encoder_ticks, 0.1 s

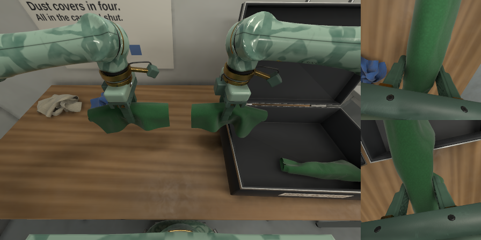R joints 109 37 -94 111 131 -107 18, 453 -135 196, 0 1 -100, -100 0 0, 40. L joints 105 39 -90 112 132 -112 20, 450 151 194, -1 0 -100, -100 -1 1, 49. Torso joints 288. Base. Head 0 52. Camera 163 0 517, 62 0 -78, 0 -100 0
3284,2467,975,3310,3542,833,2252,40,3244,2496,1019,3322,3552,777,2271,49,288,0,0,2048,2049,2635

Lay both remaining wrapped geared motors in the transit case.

3287,2468,976,3312,3545,832,2254,35,3247,2497,1020,3324,3555,776,2273,43,289,-1,-10,2048,2049,2635
